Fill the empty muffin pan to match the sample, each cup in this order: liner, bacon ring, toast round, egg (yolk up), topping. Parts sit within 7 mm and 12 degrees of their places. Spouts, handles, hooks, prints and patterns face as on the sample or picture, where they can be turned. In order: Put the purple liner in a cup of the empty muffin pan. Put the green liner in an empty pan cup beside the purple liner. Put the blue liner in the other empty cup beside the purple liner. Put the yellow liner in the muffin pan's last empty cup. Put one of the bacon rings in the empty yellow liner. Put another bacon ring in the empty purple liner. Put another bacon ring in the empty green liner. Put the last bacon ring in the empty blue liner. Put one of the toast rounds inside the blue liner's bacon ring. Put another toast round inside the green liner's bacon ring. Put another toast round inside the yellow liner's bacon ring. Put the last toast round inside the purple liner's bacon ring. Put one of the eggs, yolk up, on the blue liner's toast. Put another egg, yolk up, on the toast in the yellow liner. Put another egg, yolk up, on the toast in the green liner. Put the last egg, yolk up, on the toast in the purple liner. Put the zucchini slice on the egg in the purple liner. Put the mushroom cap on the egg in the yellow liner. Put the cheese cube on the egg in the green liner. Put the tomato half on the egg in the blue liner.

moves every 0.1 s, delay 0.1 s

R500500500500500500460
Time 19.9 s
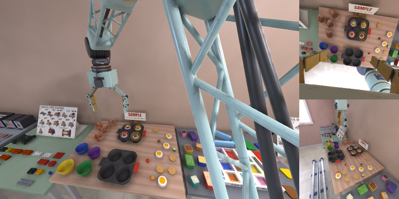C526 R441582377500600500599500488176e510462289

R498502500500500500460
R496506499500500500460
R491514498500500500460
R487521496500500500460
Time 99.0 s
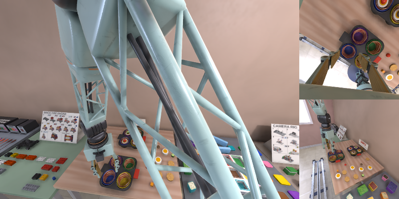C526 R438659336500600500595500532082e484475294

B501454499
B501447499
B500445500
B500447500
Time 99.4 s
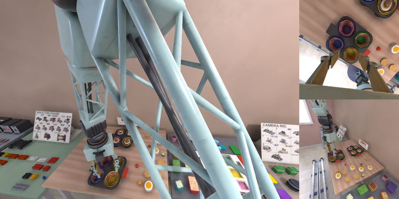C526 R438659336500600499595500532082e481475295

B500454500
B501465500
B501478500
hold
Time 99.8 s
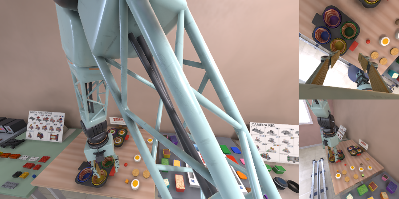C526 R438659336499600500595501532082e484475294

R499500499
hold
hold
hold
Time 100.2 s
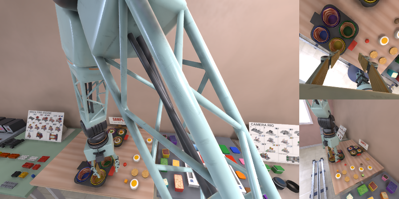C526 R438659336500600500595500532082e485475294

hold
hold
R504502501500499500478
R510504503500498500500
R518506506500496500500
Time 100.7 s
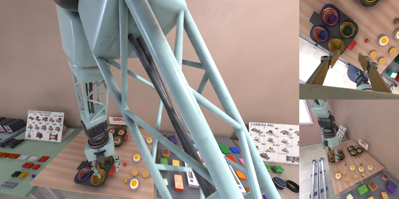C526 R439659337500600500595500532082e485475295

R526509508500495500500
R534513510500493500500
R540515511500492499500
R543515513501491499500
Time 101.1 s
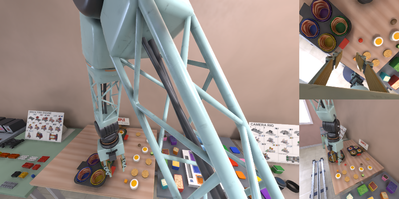C526 R449663340499600499592501540060e489475300

R543516513501491499500
R539515511501492499500
R531512509501494499500
R522508506501496498500
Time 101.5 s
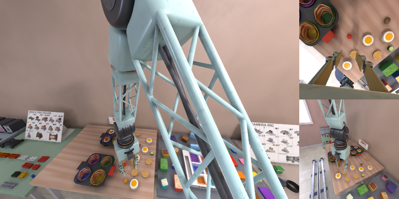C526 R469671345499600499585501553060e496477309

R514505504500497498500
R507502502
R503501501
hold
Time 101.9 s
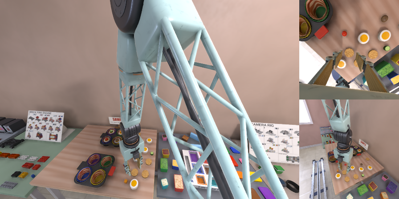C526 R475673347500600499583501556060e499478313

hold
hold
R500506500
R500512501
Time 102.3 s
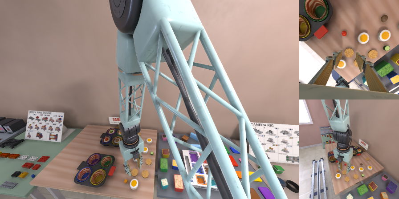C526 R475673347500600500583500556060e498478313

R500516501
R500515500
R500510500
R500504500
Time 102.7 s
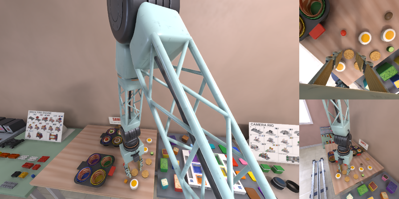C526 R475679347500600499583500556060e495482317

hold
hold
R499500500501500500484
hold
R500500500500500500500
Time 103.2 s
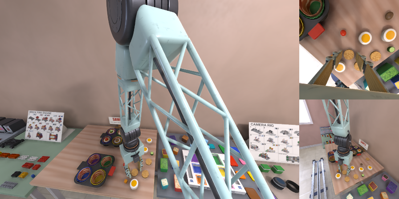C526 R475680347500600500583500556060e495483317

hold
hold
hold
hold
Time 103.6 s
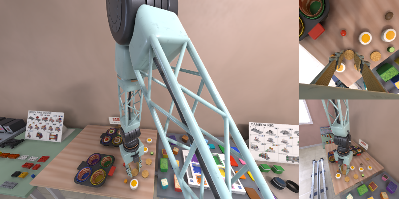C526 R475680348500600500583500556045e495483318

hold
R499497499
R496493499
R488488499
R479486499
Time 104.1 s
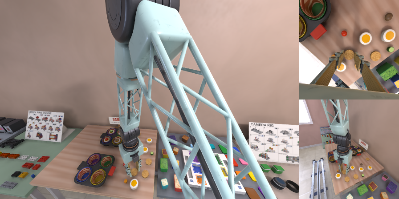C526 R474678347500600500583500556045e495482316

R470484497
R462483497
R455484495
R451486495
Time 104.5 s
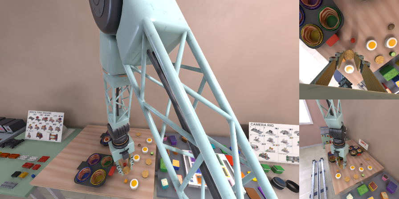C526 R459670346501600501583499556045e491479309

R448488495
R447490495
R447492495
R447493495
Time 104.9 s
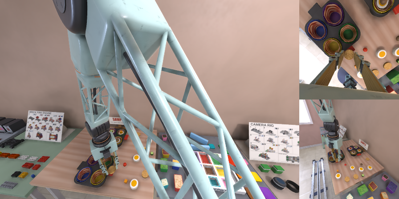C526 R436665344502600500583498555045e482480301

R447493495
R447494495
R450496496
R453499496
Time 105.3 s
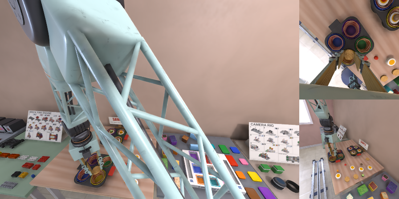C526 R413662341502600500583498556045e471484297

R462505496
R472511498
R482514499
R490514500
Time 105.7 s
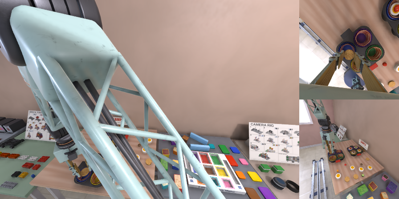C526 R399664340502600500583498556045e461490296

R496511500
R499507500
R500504500
hold
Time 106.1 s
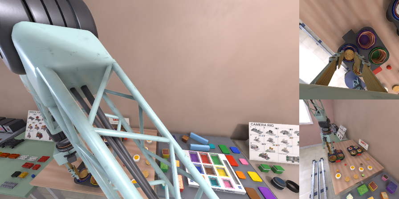C526 R396669340501600500583499556045e458494297

hold
hold
R500500500500500500515
hold
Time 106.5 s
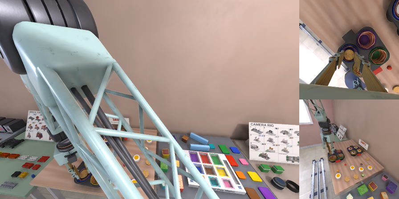C526 R396669340500600500583500556045e458494297

hold
hold
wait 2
R502497500
R504494500
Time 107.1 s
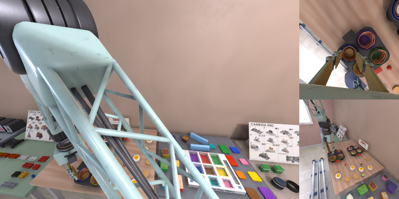C526 R396669340500600500583500556060e458494297

R511492501
R520492502
R531494502500501501500
R540496502
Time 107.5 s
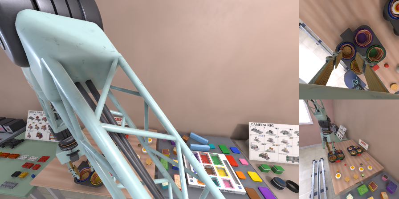C526 R401666340500600500583500556060e462490297

R547500502500501499500
R551502503499502499500
R553503503
R554503504500501498500
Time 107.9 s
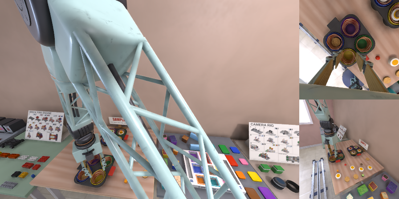C526 R421666341499600500584501554060e473484299

R553505502500501498500
R553505503500502498500
R554505503
R553506503500501498500
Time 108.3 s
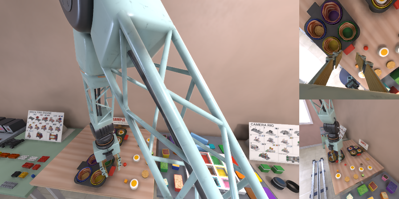C526 R444668343498600500585501552060e485479302

R553506503500502498500
R553506503
R553506503500501498500
R552506503500501498500
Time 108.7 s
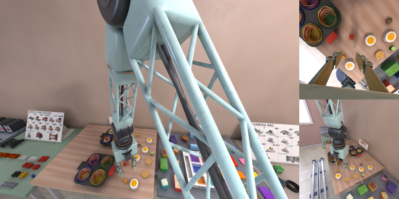C526 R468670344498600500586502550060e496476308

R545505503
R537505502500501497500
R527504501
R518502501500501498500
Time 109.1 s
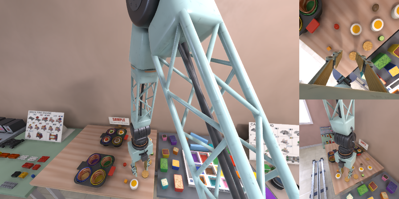C526 R487672345498600500587502549060e507475313

R509501501
R504501501
hold
hold
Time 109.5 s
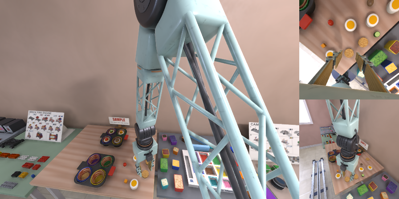C526 R493673345499600500588501548060e510475315

hold
R500506500
R500512500
R500516500
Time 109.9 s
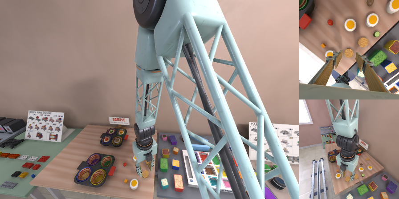C526 R493674345500600500588500548060e509476316

R500515500
R500510500
R500504500
hold
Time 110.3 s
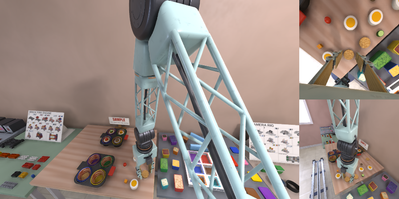C526 R493680345500600500587500548060e506481321

hold
hold
hold
R500500500500500500485
hold
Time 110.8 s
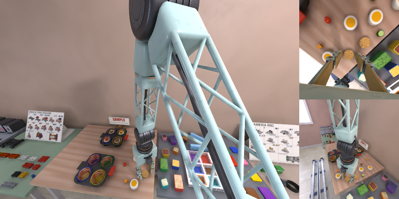C526 R493680345500600500587500548060e506481321

hold
hold
hold
R500500500500500500497
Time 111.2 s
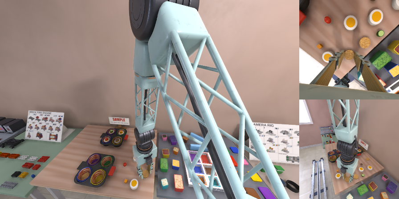C526 R493680345500600500587500548045e506481321

hold
R500500500500500500490
hold
R500501500500500500504
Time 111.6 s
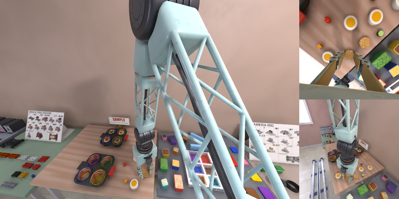C526 R493680345500600500587500548041e506481321

hold
R500501500500500500505
hold
hold
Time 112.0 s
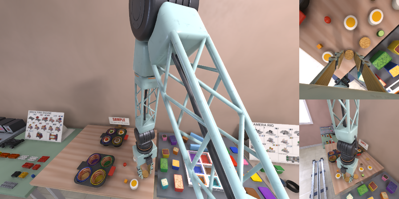C526 R493680345500600500587500548045e506481321

hold
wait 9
R499497500
R497494501
R490490502
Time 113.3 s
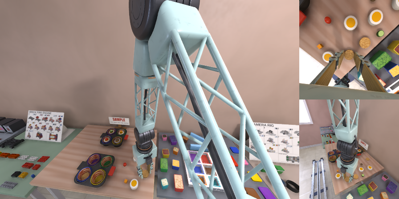C526 R492679345500600500587500548045e506480321

R482489504
R473488505
R466487507
R459487509
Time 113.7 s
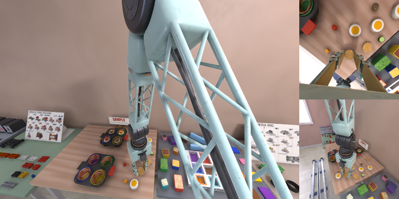C526 R483674347500600500588500548045e504478316

R455488510
R452489511
R452489510
R452490510
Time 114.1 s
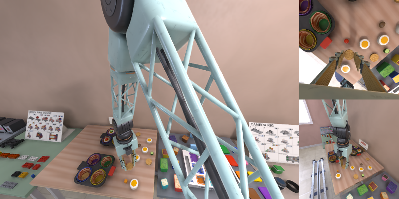C526 R463669352501600500587499548045e495478310

R452490510
R452490511
R453491511
R456494510
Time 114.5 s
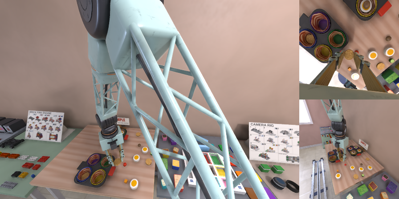C526 R442664356502600500588499548045e486481308

R461499509
R469505507
R477509505
R486511503
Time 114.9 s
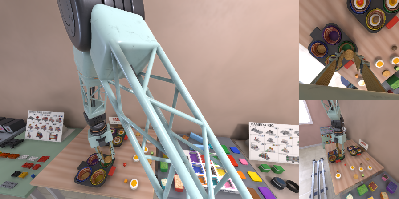C526 R427664360501600500588499548045e478486308

R493512502
R497509501
R499506500
R500503500
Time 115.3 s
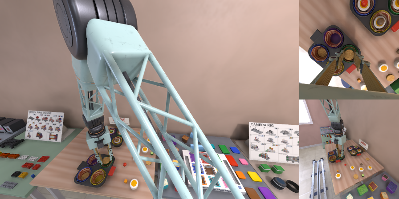C526 R424669360500600500587500548045e474490310

hold
hold
hold
R500500500500500500515
hold
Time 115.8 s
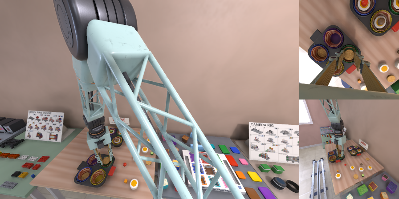C526 R424669361500600500587500548045e474490311

hold
hold
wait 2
R502497500
R504494500
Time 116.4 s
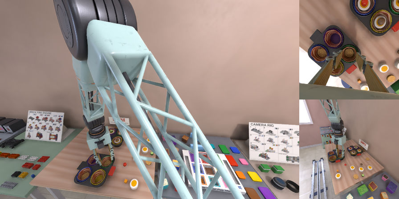C526 R424669361500600500587500548060e474490311

R512492500
R521493501
R532495502
R540498504
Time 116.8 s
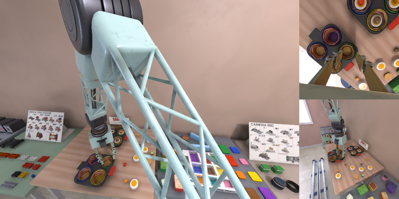C526 R427667361500600500587500549060e478487310

R548502503
R552505504
R553506504
R554507503
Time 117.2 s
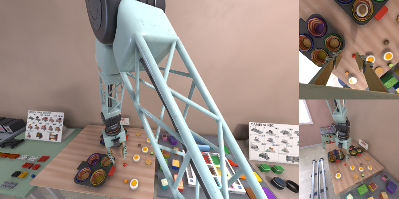C526 R449667362499600500587501549060e489482313

R554507503
R554506504
R554506504
R552506503
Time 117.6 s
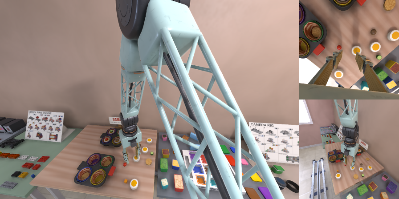C526 R472670364498600500587502548060e502480318

R546506503
R538505503
R528504502
R518503501
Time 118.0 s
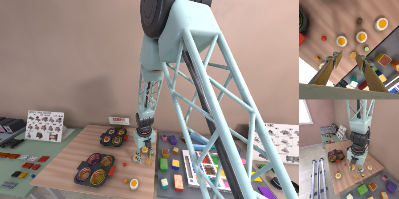C526 R492672365498600500587502549060e513479322

R509502501
hold
R501500500
hold
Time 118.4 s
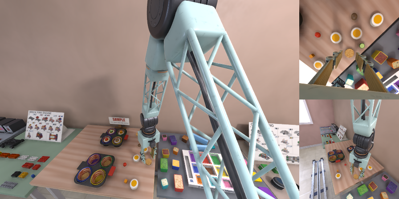C526 R498673366499600500587501548060e516479324

hold
hold
R500506500
R500513500
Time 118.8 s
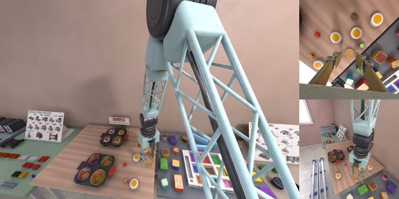C526 R498673365500600500587500548060e515479323

R500516501
R500514500
R501509500
R500505500
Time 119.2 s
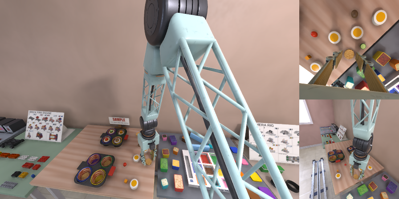C526 R498679366500600500587500548060e513483328

hold
hold
hold
R500500500500500500485
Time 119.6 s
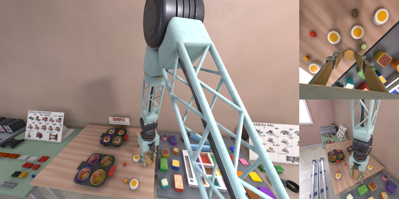C526 R498680366500600500587500548060e513484329

R500500500
hold
hold
hold
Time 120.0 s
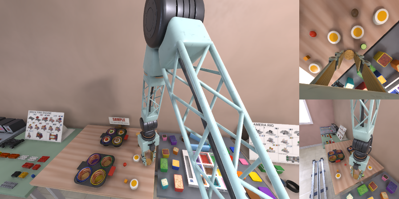C526 R498680366500600500587500548045e513484329

hold
R498497499
R495493498
R487488495
R479486493
R468486489500500500497
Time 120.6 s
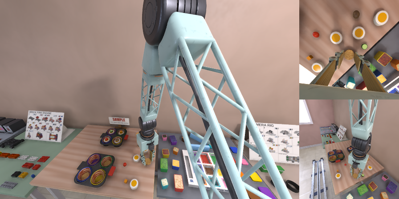C526 R496678365500600500587500548045e512482326

R461486486500500500496
R454487483499500500509
R451489482499500501510
R449491482
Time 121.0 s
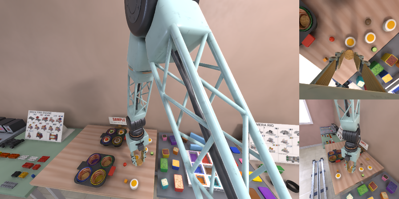C526 R482671360501600501588499548044e503479316

R449491481499500502492
R449491481
R449491481
R450491481
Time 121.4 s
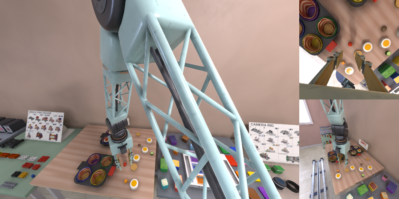C526 R457667350502600501588498548054e491478307

R449492482
R451493482
R454496483
R461503486
